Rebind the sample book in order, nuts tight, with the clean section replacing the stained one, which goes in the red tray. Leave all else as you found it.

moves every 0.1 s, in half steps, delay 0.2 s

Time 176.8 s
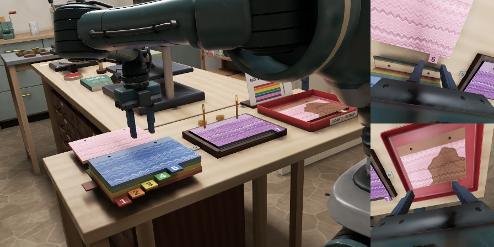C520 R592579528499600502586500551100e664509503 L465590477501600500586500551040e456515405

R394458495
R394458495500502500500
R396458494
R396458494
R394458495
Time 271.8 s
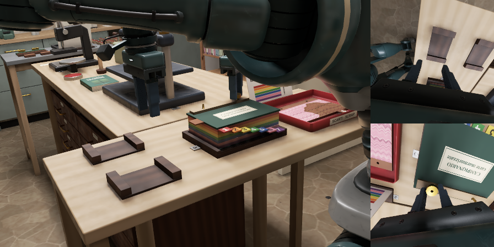C520 R531582522499600501452500412026e605513521 L476563440501600500450501587050e449498370

R500500500500586500500
R498500500500606500500
R498500500500614502500
R498500500500616502500
R500500500500616502500
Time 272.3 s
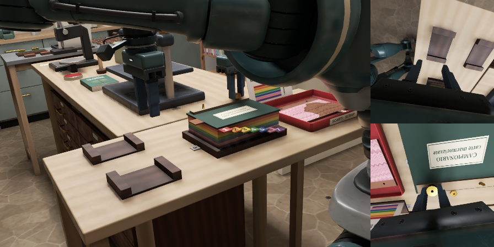C520 R531582522500600501414500449025e605512521 L476563440501600500450501587050e449498370

R500500500500616502500
R500500500501616504500e502494502
R498500500501616504500
R498500500501616504500
R500500500501618504500
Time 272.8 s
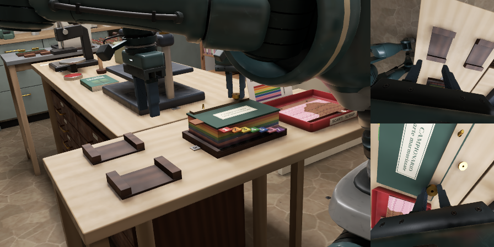C520 R531582522500600501412500548025e605513521 L476563440501600500450501587050e449498370

R500500500501618504500
R500500500500616502500
R500500500500616502500
R500500500500616502500e500496500
R500500500500616502500
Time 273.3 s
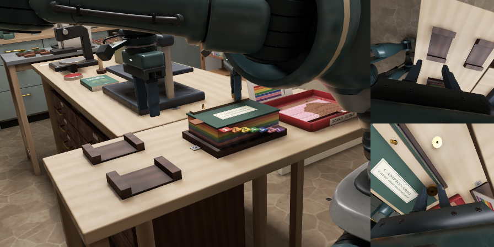C520 R531582522499600501498499600025e605513521 L476563440501600500450501587050e449498370

R500500500500616502500
R500500500500616502500
R500500500500616502500
R500500500500616502500
R500500500501616504500e498498500
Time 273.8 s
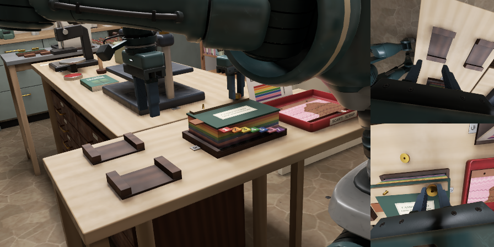C520 R531582522500600501585500553025e605513521 L476563440501600500450501587050e449498370

R500500500501616504500
R500500500501616504500
R500500500500618502500
R500500500500614502500
R498500500501598504500e498498500
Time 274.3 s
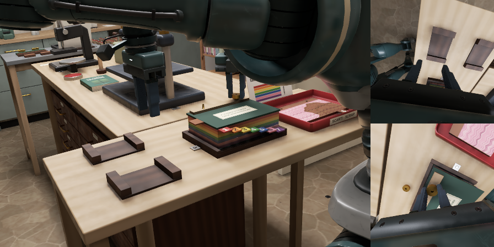C520 R531582522500600501588501453025e605513521 L476563440501600500450501587050e449498370

R498500500501576504500
R498500500500544502500
hold
hold
R500500500500500502500
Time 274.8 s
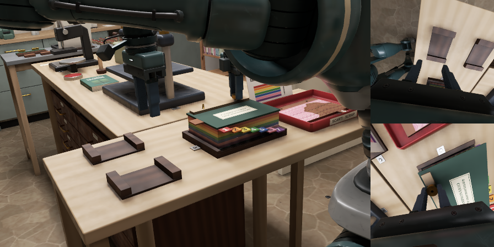C520 R531582522500600501532501405025e605514521 L476563440501600500450501587050e449498370

hold
hold
R498500500500496500510
R498500500500488500500
R500500500500466500500
R502500500502442502500
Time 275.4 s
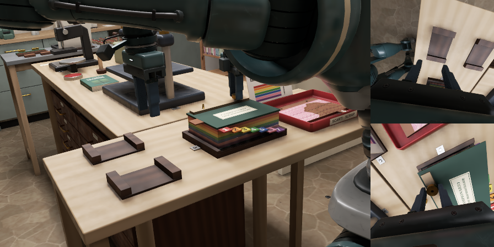C520 R531582522500600501533501405034e605514521 L476563440501600500450501587050e449498370

R500500500502416500500
R500500500500396498500
R500500500500388498500
R500500500500386500500e502492502
R500500500502386500500 Le500500500
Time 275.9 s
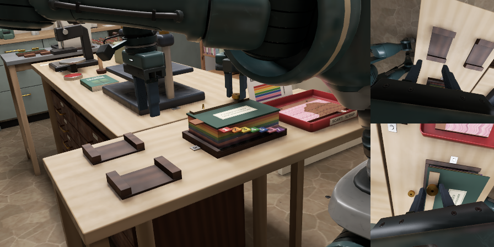C520 R531582522500600501585501447035e605514521 L476563440501600500450501587050e449498370

R500498500502384498500
R498498500500384498500
R500504498500386498500
R500500500500386500500
R500500500502386500500
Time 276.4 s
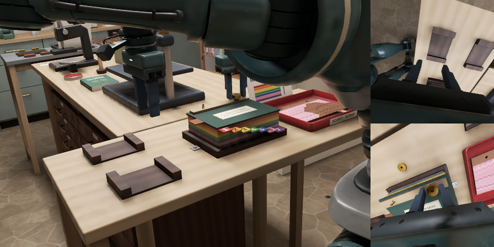C520 R531582522499600501589500545035e605512521 L476563440501600500450501587050e449498370

R500500500502384498500
R500500500500386498500
R500500500500386498500
R500500500500386498500
R500500500500384498500
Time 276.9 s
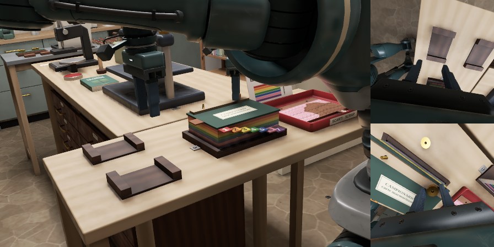C520 R531582522499600501508499600035e605513521 L476563440501600500450501587050e449498370

R500500500500386500500
R500500500500386500500
R500500500502386500500e498494500
R500500500502386498500
R500500500500384498500
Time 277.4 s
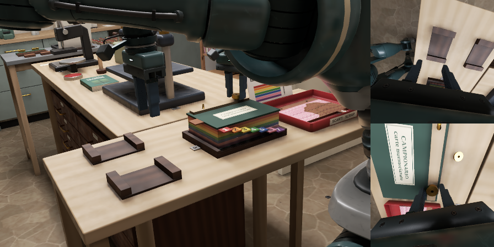C520 R531582522499600501419499558035e606513521 L476563440501600500450501587050e449498370

R500500500500386498500
R500500500500386498500
R500500500502386498500
R500500500502388500500
R500500500500402500500
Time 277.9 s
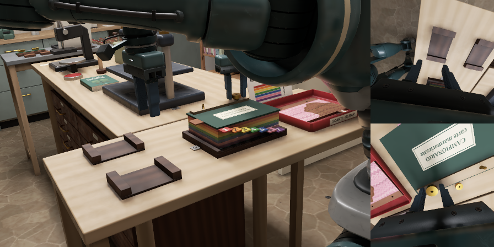C520 R531582522500600501408500461035e605513521 L476563440501600500450501587050e449498370

R502500500500424498481e498494500
R500500500500454498500
hold
R500500500500520500500
R500500500500554502500
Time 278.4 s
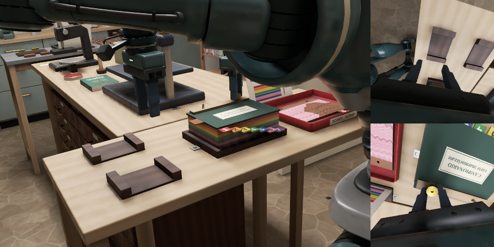C520 R531582522500600501453501412026e605512521 L476563440501600500450501587050e449498370

R500500500500586502500
R500500500500606502500
R498500500500614502500
R498500500500616502500e500498500
R498500500501616504500
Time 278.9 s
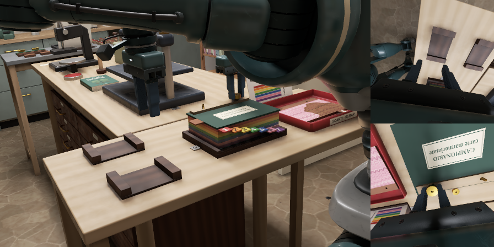C520 R531582522500600501409500458025e605513521 L476563440501600500450501587050e449498370

R500500500501616504500
R500500500501616504500
R500500500501616504500e506496501
R500500500501616504500
R500500500501616504500
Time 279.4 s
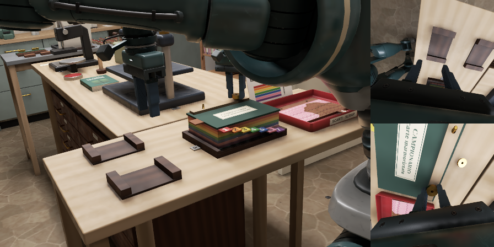C520 R531582522500600501418500557025e605513521 L476563440501600500450501587050e449498370

R500500500500616502500
R500500500500616502500
R500500500500616502500e500496500
R500500500500616502500
R500500500500616502500
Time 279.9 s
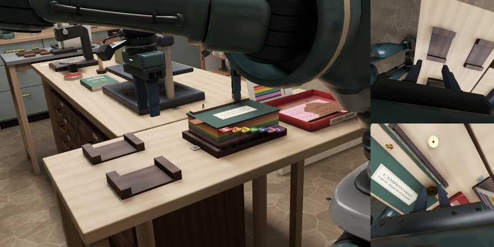C520 R531582522499600501508499600025e605513521 L476563440501600500450501587050e449498370

R500500500500616502500
R500500500500616502500
R500500500500618502500
R500500500501616504500e498498500
R500500500501616504500
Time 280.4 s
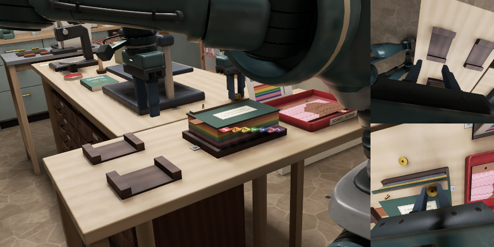C520 R531582522500600501590500544025e605513521 L476563440501600500450501587050e449498370

R500500500501616504500
R500500500500616502500
R500500500500618502500
R500500500501614504500e500498500
R498500500501598504500
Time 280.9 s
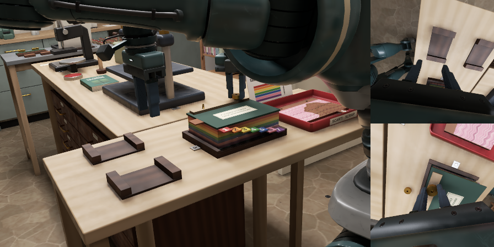C520 R531582522500600501583500445025e605514521 L476563440501600500450501587050e449498370

R498500500501576504500
R498500500500544502500
hold
hold
hold
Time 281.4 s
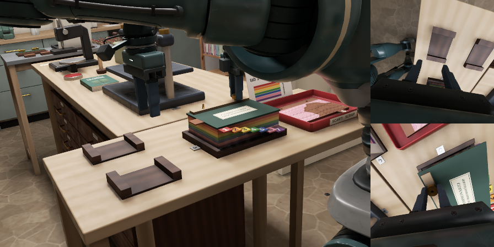C520 R531583522500600501531501405025e605514521 L476563440501600500450501587050e449497370

R500500500500496502510
R500500500500488502500
R500500500500468500500
R500500500502442500500
R500500500502414498500
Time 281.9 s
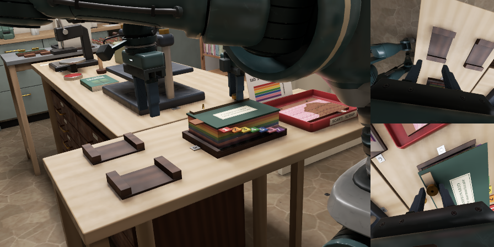C520 R531582522499600501537501407035e605514521 L476563440501600500450501587050e449497370

R500500500500396498500
R500500500500388498500
R500500500500386500500
R500500500500386500500
R500500500502386498500e498490500
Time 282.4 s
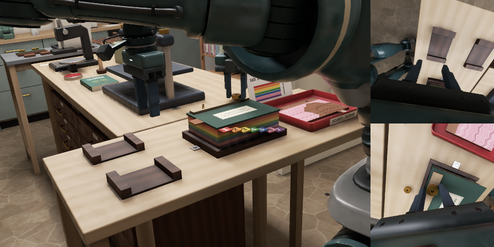C520 R531582522500600501594501465035e605514521 L476563440501600500450501587050e449497370

R500500500502384498500
R500498498500384498500
R500500500500386500500
R500500500500386500500
R500500500502384500500
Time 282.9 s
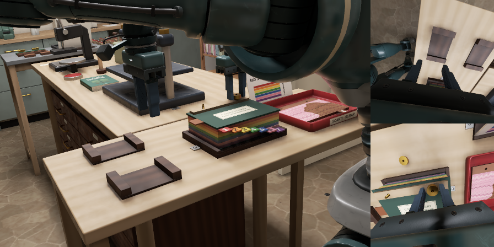C520 R531582522499600501578500562035e605513521 L476563440501600500450501587050e449497370

R498500500502386498500
R500500500502384498500
R500500500500386498500e498494500
R500500500500386498500
R500500500500386498500
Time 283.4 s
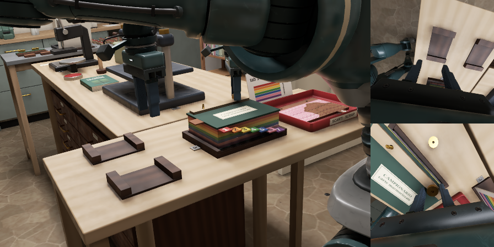C520 R531582522499600501487498599035e605513521 L476563440501600500450501587050e449497370

R500500500500386498500
R500500500500384500500
R500500500500384500500
R502500500500386498500
R500500500502386498500e498490500
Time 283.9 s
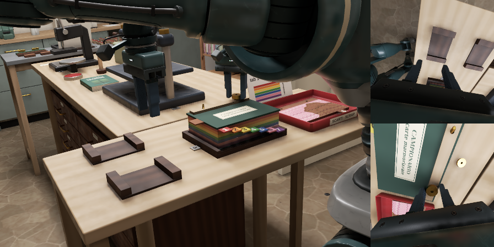C520 R531582522499600501408499540035e605513521 L476563440501600500450501587050e449497370

R500500500502386498500
R500500500500386498500
R500500500500388498500
R500500500500404500500
R500500500500424500481
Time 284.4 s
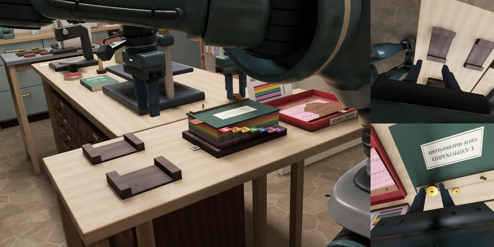C520 R531582522500600501418500443035e605512521 L476563440501600500450501587050e449497370

R500500500500452500500
hold
R498500500500520500500
R498500500500556500500
R500500500500586500500
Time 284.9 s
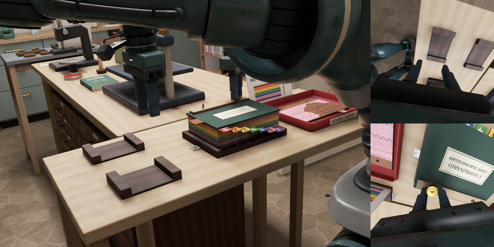C520 R531582522500600501452500412025e605512521 L476563440501600500450501587050e449497370

R500500500500606502500e498492500
R498500500500614502500
R498500500500616502500
R498500500500618502500
R498500500501616504500
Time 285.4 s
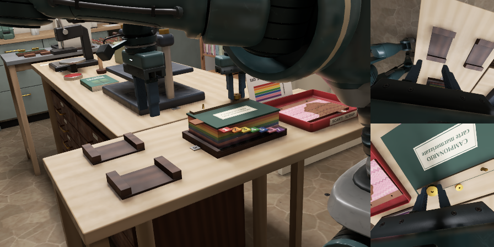C520 R531583522500600501403500478025e605511521 L476563440501600500450501587050e449497370

R500500500501616504500
R500500500501616504500
R500500500501618504500
R500500500501618504500e500498500
R500500500500616502500
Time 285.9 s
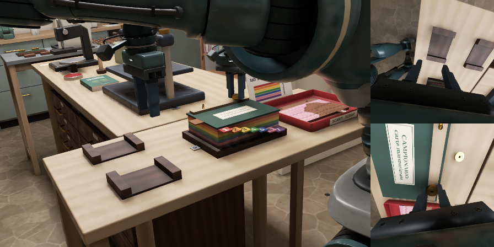C520 R531583522500600501431499573025e605513521 L476563440501600500450501587050e449497370

R500500500500616502500
R500500500500616502500
R500500500501616504500
R500500500500616502500e504494501
R500500500500616502500
